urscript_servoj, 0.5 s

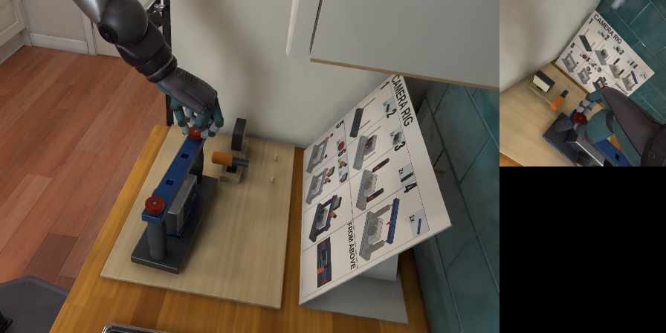R joints -57 39 -26 108 50 3 -25, 499 292 166, 0 1 -100, 96 29 0, 20, tips 14 30 124, 23 64 125, 7 65 125, -10 42 57, -22 41 51. Torso joints 864. Camera 753 -268 643, -17 72 -68, 94 33 10
servoj([-0.9947, 0.6738, -0.4621, 1.8798, 0.8699, 0.0511, -0.4343])
rq_move(203)
set_thumb([0.014, 0.030, 0.124])
set_index([0.023, 0.064, 0.125])
set_middle([0.007, 0.065, 0.125])
set_ring([-0.010, 0.042, 0.057])
set_little([-0.022, 0.041, 0.051])
set_torso([0.864])

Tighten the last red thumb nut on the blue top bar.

servoj([-1.4168, 0.9227, -0.9757, 1.8425, 0.9984, 0.2868, -0.0377])
rq_move(244)
set_thumb([0.020, 0.067, 0.107])
set_index([0.020, 0.044, 0.118])
set_middle([0.006, 0.046, 0.116])
set_ring([-0.010, 0.043, 0.056])
set_little([-0.021, 0.041, 0.051])
